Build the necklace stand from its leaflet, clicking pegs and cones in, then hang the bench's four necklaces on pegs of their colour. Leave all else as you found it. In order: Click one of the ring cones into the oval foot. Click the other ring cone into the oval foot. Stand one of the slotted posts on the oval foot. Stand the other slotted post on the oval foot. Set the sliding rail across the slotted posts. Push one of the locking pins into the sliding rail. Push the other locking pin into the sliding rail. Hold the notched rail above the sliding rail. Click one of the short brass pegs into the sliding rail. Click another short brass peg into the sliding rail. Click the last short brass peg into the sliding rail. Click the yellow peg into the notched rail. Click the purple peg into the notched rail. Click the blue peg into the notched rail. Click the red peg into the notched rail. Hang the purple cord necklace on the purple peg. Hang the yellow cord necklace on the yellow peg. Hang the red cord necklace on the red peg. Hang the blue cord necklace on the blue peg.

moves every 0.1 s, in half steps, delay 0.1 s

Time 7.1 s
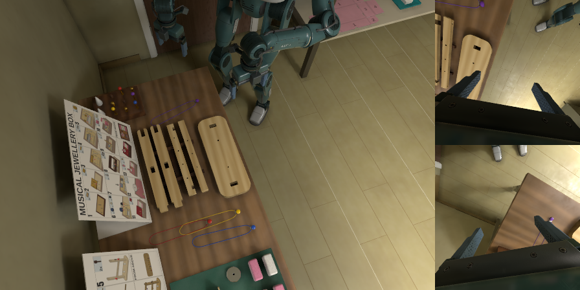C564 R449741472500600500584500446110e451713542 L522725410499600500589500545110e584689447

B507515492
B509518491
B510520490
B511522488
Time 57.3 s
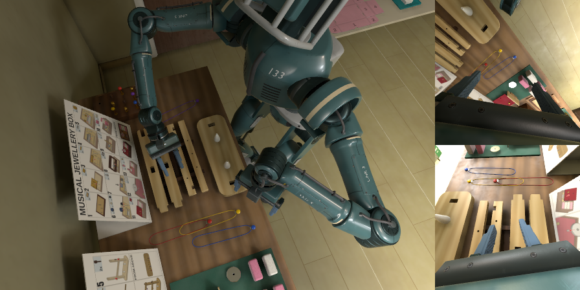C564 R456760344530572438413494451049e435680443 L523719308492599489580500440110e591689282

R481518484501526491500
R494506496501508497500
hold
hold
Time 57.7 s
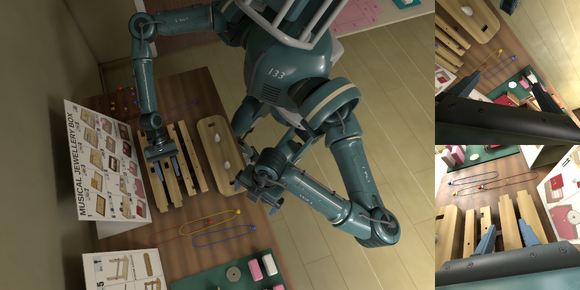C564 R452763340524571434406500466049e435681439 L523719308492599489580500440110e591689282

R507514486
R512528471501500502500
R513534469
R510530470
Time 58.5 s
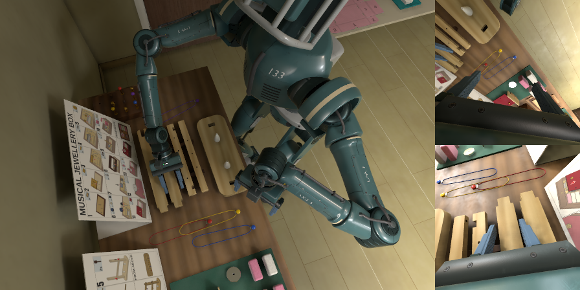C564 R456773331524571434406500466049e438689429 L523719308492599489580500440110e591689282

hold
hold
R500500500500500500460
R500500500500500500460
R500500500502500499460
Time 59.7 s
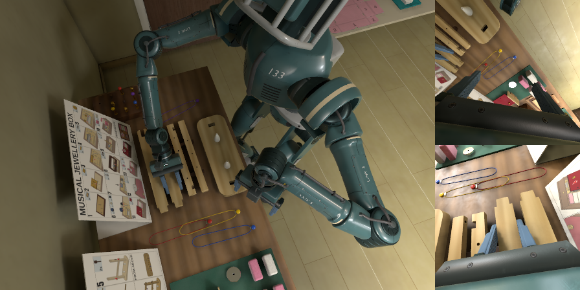C564 R456773331524571434406500466039e439690428 L523719308492599489580500440110e591689282

R500480500
R502458499499498503500
R507450497496486510500
R519452493494472522500
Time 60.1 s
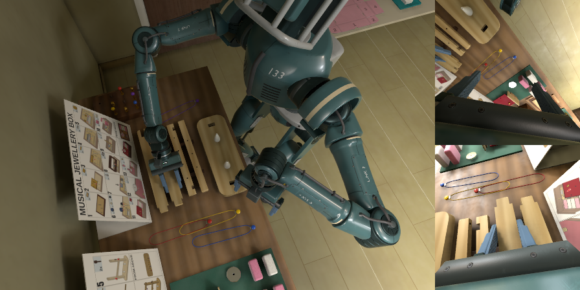C564 R456768331524571434407498464039e438686429 L523719308492599489580500440110e591689282

R526454490489462532500
R532458487487454537500e504466490
R535462486487452537500
R535464486488452539500
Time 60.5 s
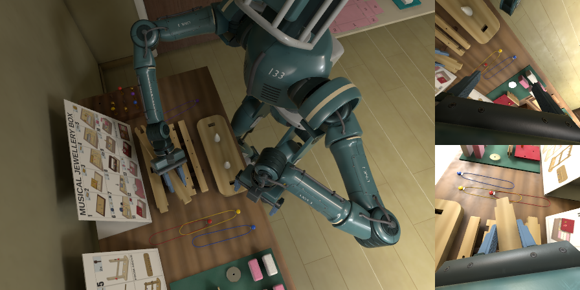C564 R463757328527572436429470437039e439677427 L523719308492599489580500440110e591689282

R536468488486452540500
R538470487486450540500
R538472487488450539500
R539476489488452539500
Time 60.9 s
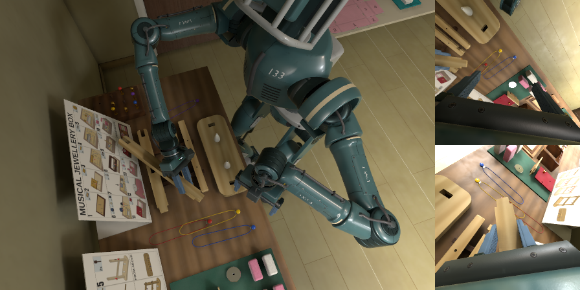C564 R470751326528573438464448423039e440674425 L523719308492599489580500440110e591689282

R541480490486452540500
R542482492486452540500e513478478
R545484493485452538500e516476474
R545486493485452538500e519470473
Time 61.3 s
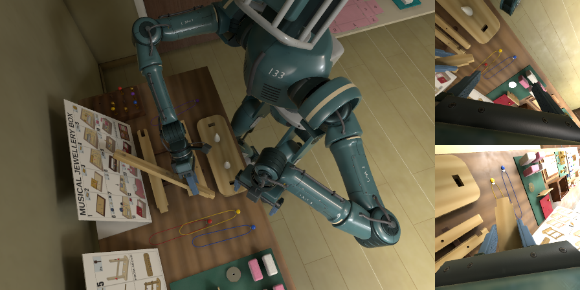C564 R480747324528575441511436424039e442670420 L523719308492599489580500440110e591688282

R546490497488452539500e521472472
R549490500488452539500e523472471
R551492504486452540500
R552494505486452540500
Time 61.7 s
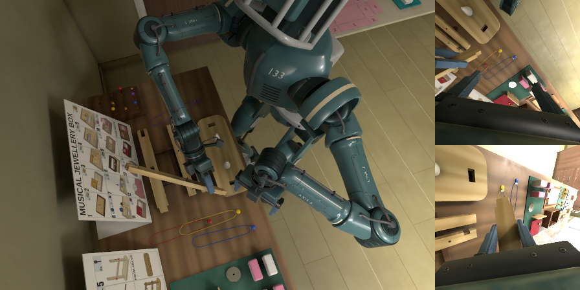C564 R490744323527577443555439443039e447664414 L523719308492599489580500440110e591689282

R553496509486452540500
R553498515486452540500
R553498520488452539500
R553500524488450539500
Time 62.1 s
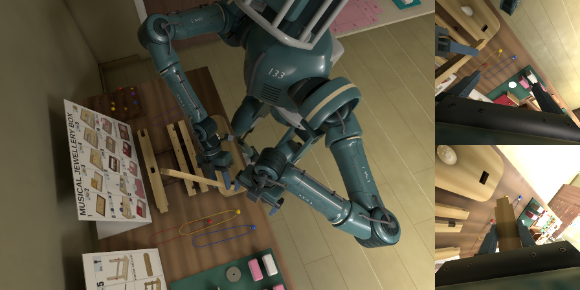C564 R503744327524579444589459480039e455655407 L523719308492599489580500440110e591689282

R548502528486450540500
R539504532485452538500
R521506532487452537500
R505510530488454535500
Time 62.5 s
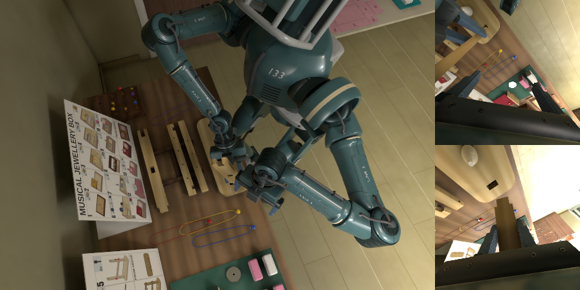C564 R511745333521580444597488519039e458653405 L523719308492599489580500440110e591689282

R497524520492472523500
R497534510497490510500e493532492
R499526503e497520493
Re499506498
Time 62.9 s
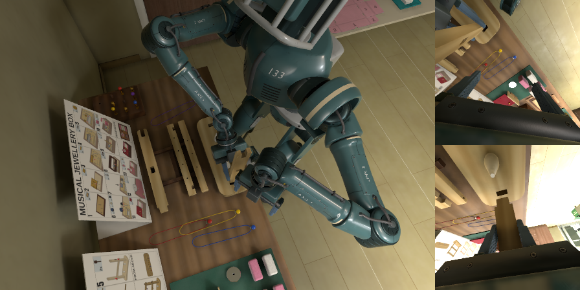C564 R511750336520580444594499533039e457656405 L523719308492599489580500440110e591689282

hold
hold
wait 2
R499514503498498501500
R500526504
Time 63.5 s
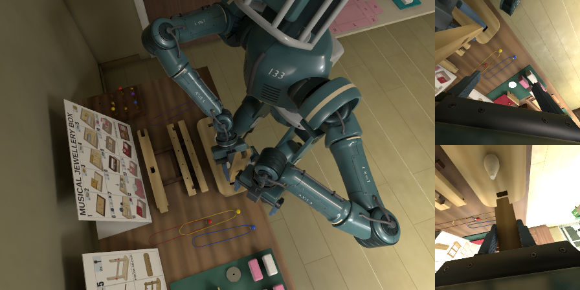C564 R511750336520580444595499532039e457657404 L523719308492599489580500440110e591689282

R499528503
R500520500
R501512497
R502506495499500498500
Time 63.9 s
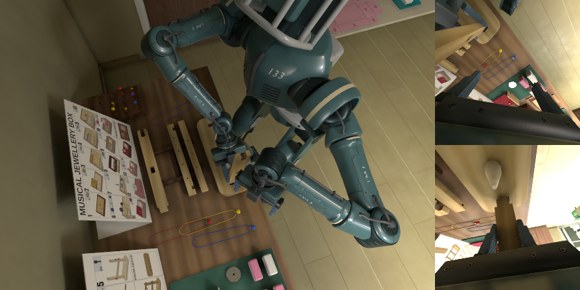C564 R511756337520580444594500533039e455663404 L523719308492599489580500440110e591689282

R502502495497500497500
R500502496492500497500
R499504503488500496500
R498504507483500496500
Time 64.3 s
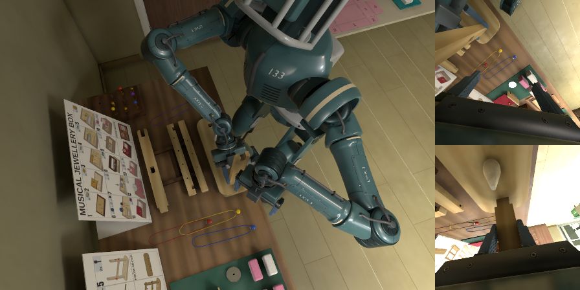C564 R511756336521578442594499533039e453666405 L523719308492599489580500440110e591689282

R497506510485500495500
R495508509490500496500
R498506505
hold
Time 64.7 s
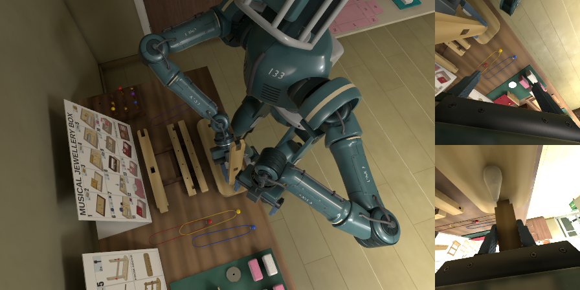C564 R511758337524571434594499533039e446678412 L523719308492599489580500440110e591689282

hold
R499514503
R500526504e502518495
R500520504
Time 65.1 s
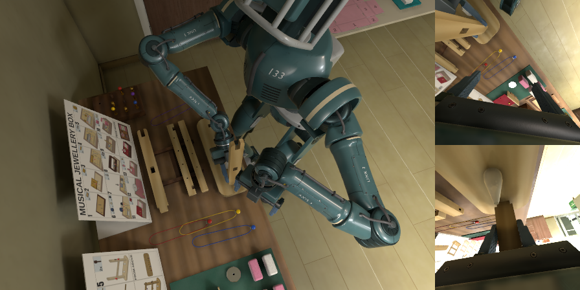C564 R511760337524570433594499533039e446682412 L523719308492599489580500440110e591689282

hold
hold
hold
R499504503
R499500503503500501523
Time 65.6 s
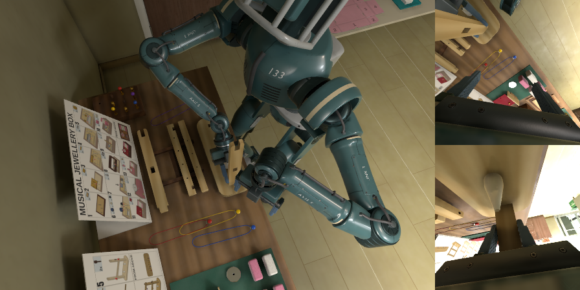C564 R511760338524570433594499533039e446681412 L523719308492599489580500440110e591689282

hold
hold
hold
hold
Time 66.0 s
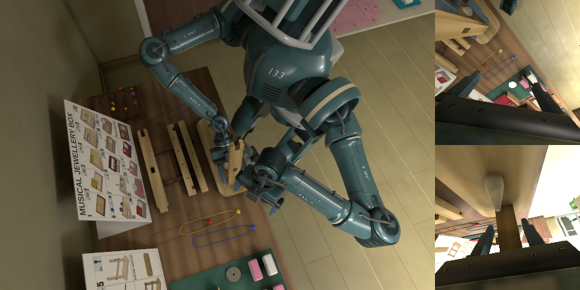C564 R511760338524571433594499533062e446681412 L523719308492599489580500440110e591689282

hold
hold
hold
hold
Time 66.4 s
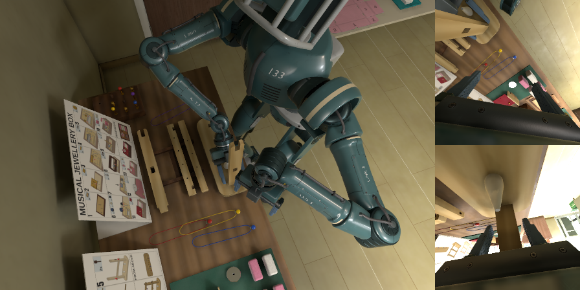C564 R511760338524571434594499533062e446681412 L523719308492599489580500440110e591689282

hold
hold
hold
hold
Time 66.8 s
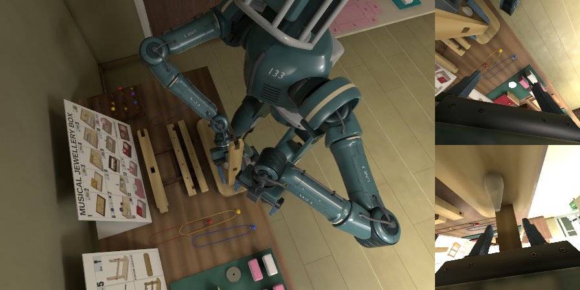C564 R511760338524571434594499533062e446681412 L523719308492599489580500440110e591689282

hold
hold
hold
hold
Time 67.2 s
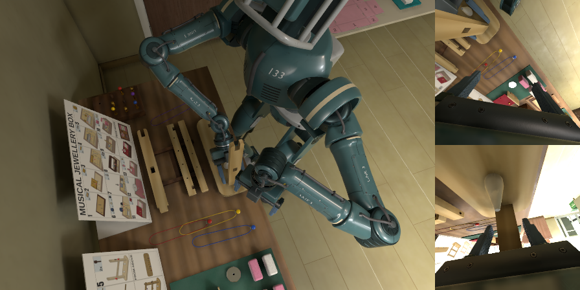C564 R511760338524571434594499533062e446681412 L523719308492599489580500440110e591689282

hold
R494482517
R488462535501500497492
R478452541502506493500
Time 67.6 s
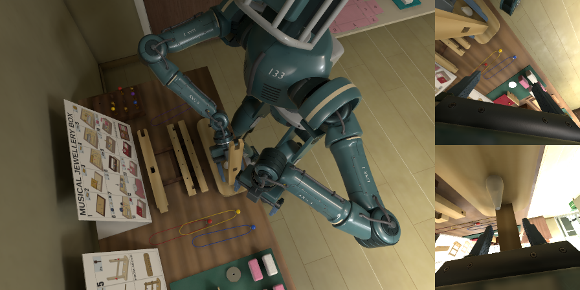C564 R509756342524571434594499533059e444677415 L523719308492599489580500440110e591689282

R469454540505516485500
R457460532510528472500e475472566
R449468524512540461500e476480570
R446474517515544457500e481486566
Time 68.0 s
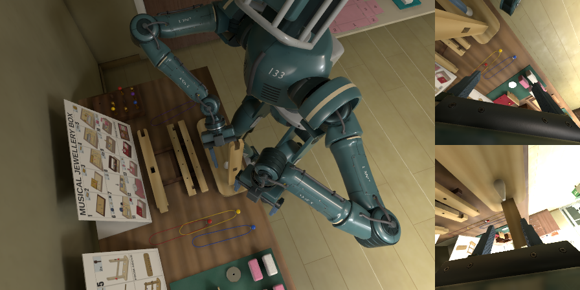C564 R502748348525571434597483517054e440672426 L523719308492599489580500440110e591688282

R445476513515544455500e485488564
R444478505515546455500
R444484501515546457500
R446488493515544457500
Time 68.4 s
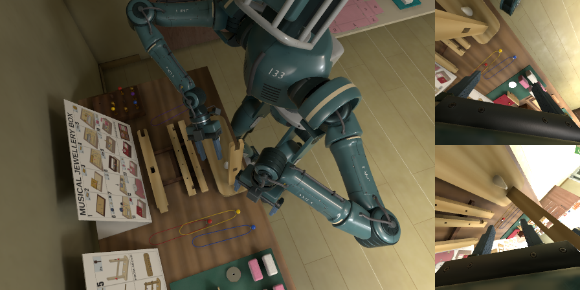C564 R488743350525570433582448477054e436668441 L523719308492599489580500440110e591689282

R445492492515544455500
R446494489515544455500
R447496485515544457500
R449500479515544457500e502488499
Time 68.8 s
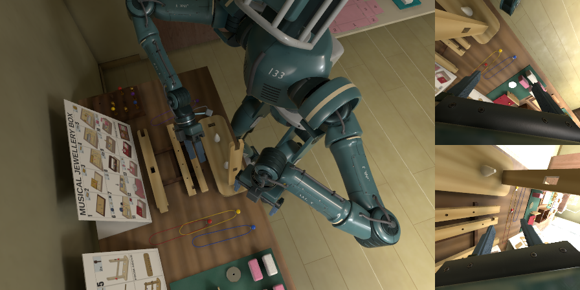C564 R478742348526569433554432450054e436666445 L523719308492599489580500440110e591689282

R451502479515544457500e494526507
R453506480516544455500e490546513
R453508480516546455500e493540505
R454510477515546457500
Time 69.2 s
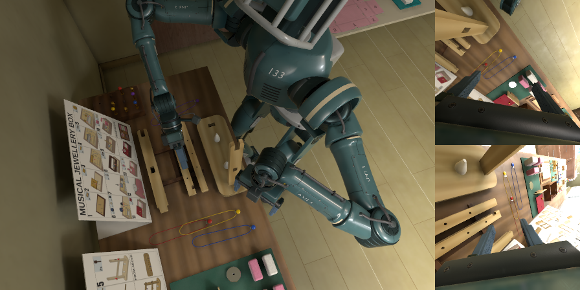C564 R467742344526569433509429430054e435669446 L523719308492599489580500440110e591688282

R456512476515544457500
R459516478515544455500
R462520481515546457500
R465522482515546457500
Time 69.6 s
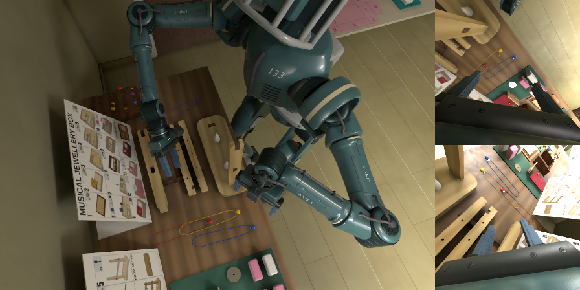C564 R457745339526569432462442427054e435676445 L523719308492599489580500440110e591688282

R464526484515544457500
R461532489514544458500
R461536494514544458500
R458544497516544459500e503524490
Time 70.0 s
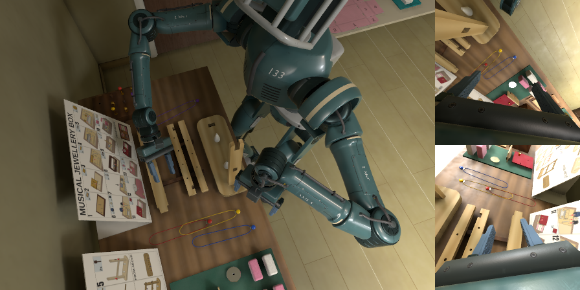C564 R448753335525568431421473445054e435684442 L523719308492599489580500440110e591688282

R455552501517540461500e504526483
R460548501514532471500e504532490
R467538502511522478500e504528490
R482520503506512489500e502514495
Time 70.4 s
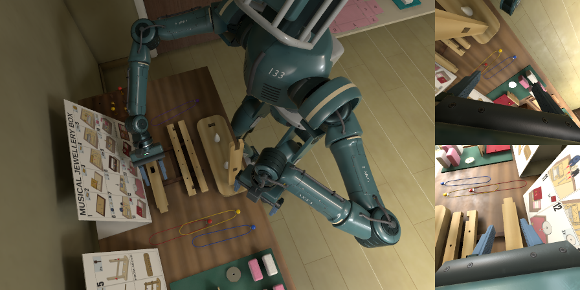C564 R441762336524570433407497463054e436689440 L523719308492599489580500440110e591688282

hold
hold
hold
R505514485
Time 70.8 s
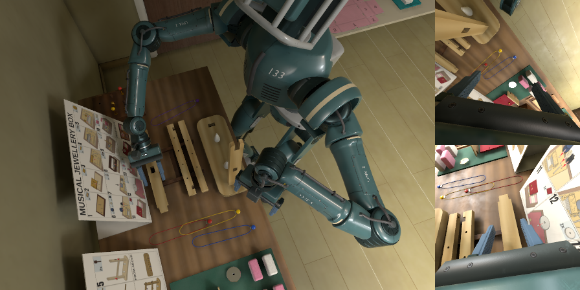C564 R439763336524570433406500466054e436691439 L523719308492599489580500440110e591688282

R510528470503500501500
R514534464
R512532470
R509528473
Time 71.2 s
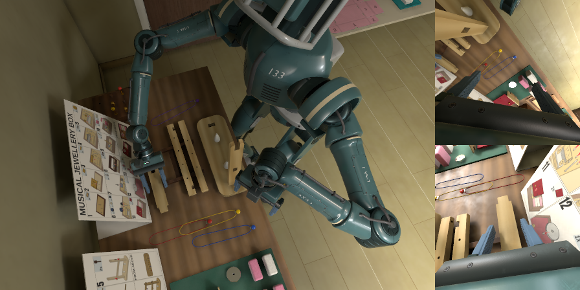C564 R441769330524571434406500466054e438694433 L523719308492599489580500440110e591688282

R508524476
R507516484
hold
hold
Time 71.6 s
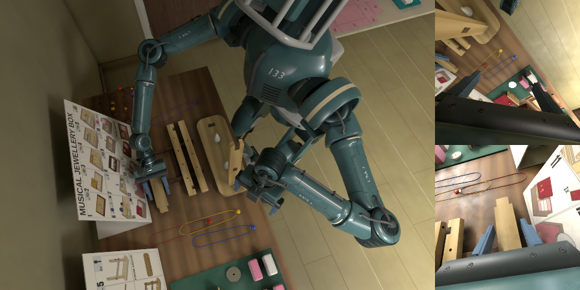C564 R443773326524571434406500466054e441699428 L523719308492599489580500440110e591688282

R499500503500500500460
R500500500500500500460
R500500500500500500460
R500500500500500500460
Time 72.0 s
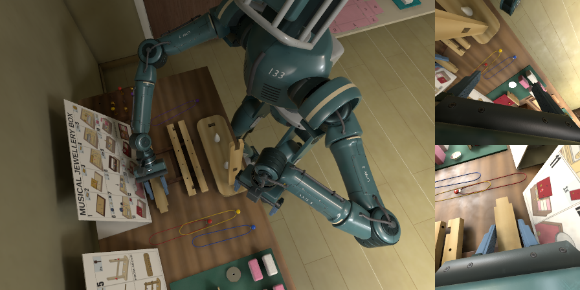C564 R443773326524571434406500466040e441699428 L523719308492599489580500440110e591688282

R500500500500500500490
R500500500500500500490
R500500500500500500490
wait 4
R500480500 L517500483
R503462501501498502500 L532498466
R510452504497488510500 L535498464
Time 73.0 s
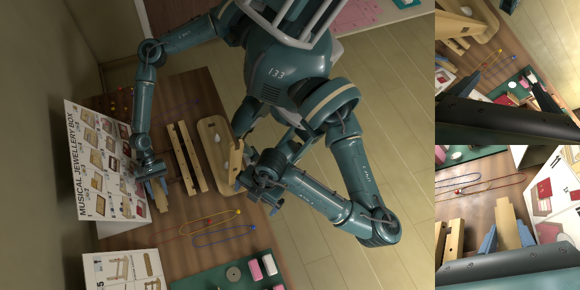C564 R443772326524571434406500466039e440698428 L524719306492599489580500440110e594688283

R522454511496476517500 L529498469
R530454516492466524500 L516500481
R537456518489456532500e491462514
R537460518488454535500
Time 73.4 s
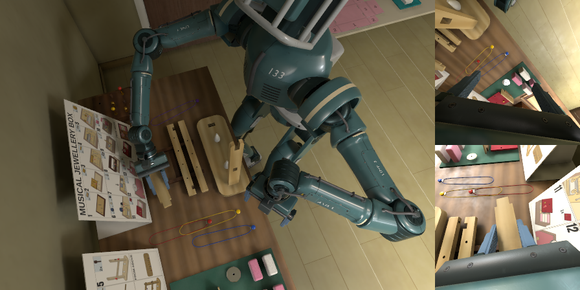C564 R448761329527572436416484448039e437688433 L530719300492599489580500440110e604684286

R529464519489454537500
R522470517489456537500
R517474515489462532500
R512484508493478520500
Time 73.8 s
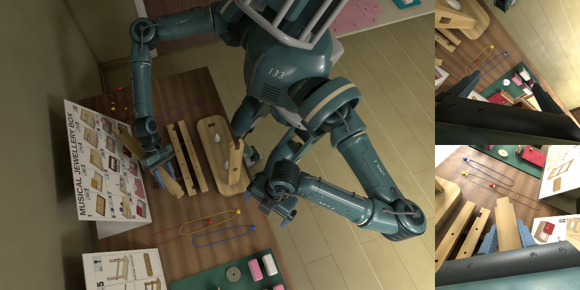C564 R453754332528573438442462428039e436683435 L530719300492599489580500440110e604684286

hold
hold
hold
B497498500
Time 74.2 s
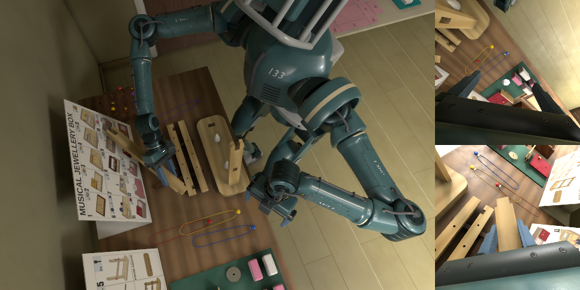C564 R455752333528574438453455425039e436682436 L530719300492599489580500440110e604684286

B489492500
B477483500
B467476500
B461472499
